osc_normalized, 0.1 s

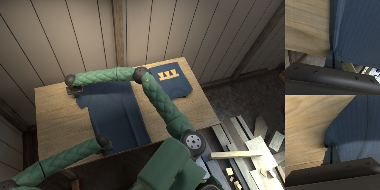R 966 -72 22, 0 1 -100, -47 -88 -1, 3. L 480 60 17, 0 2 -100, -46 -89 -2, 4. Base. Camera 65 222 1430, 34 -41 -85, -71 -70 5

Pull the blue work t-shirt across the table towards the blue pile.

[-0.008, -0.013, 0.037, 0.000, 0.000, 0.000, 0.95, 0.001, -0.007, 0.017, 0.016, -0.013, 0.001, 0.94, 0.000, 0.000, 0.000]
